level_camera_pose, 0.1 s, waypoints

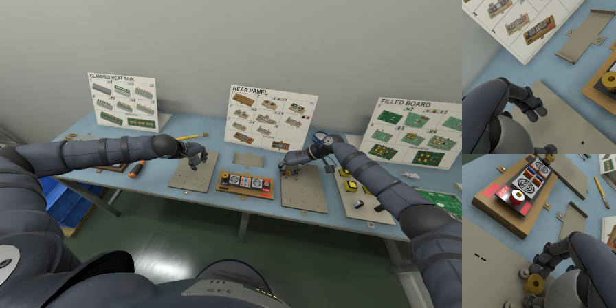R 269 599 404, 0 100 0, -98 0 18, 24, tips 15 27 124, 24 66 125, 7 66 125, -10 41 66, -21 39 60. L -136 527 402, 0 100 0, -49 0 -87, 37, tips 15 -20 125, 23 -72 126, 6 -73 125, -10 -40 66, -22 -39 59. Base. Camera 1427, 0 76 66, 100 0 0
R567650351500600500402500518024t500500500i500500500m500500500r500500500l500500500 L466632350500600500451500413037t500500500i500500500m500500500r500500500l500500500 B500500500

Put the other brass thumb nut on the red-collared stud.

R567650351500600500402500519006i499493500m500497500 L472632348500600500469500405031t500497500i500503499m500503500l501500499
